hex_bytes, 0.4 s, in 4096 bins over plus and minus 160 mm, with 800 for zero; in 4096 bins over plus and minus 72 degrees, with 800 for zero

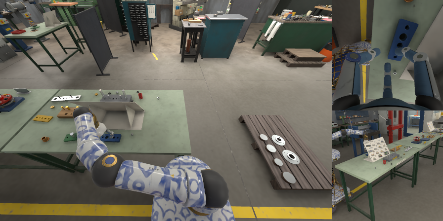R -392 662 325, 0 100 1, 30 -1 95, 40, tips 0 -28 147, 24 14 146, -24 14 147. Base. Head 0 50. Camera 1604, 0 76 65, 100 0 0

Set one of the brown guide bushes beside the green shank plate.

800800800800800800B7A800800800800800800800800800815A16800800800
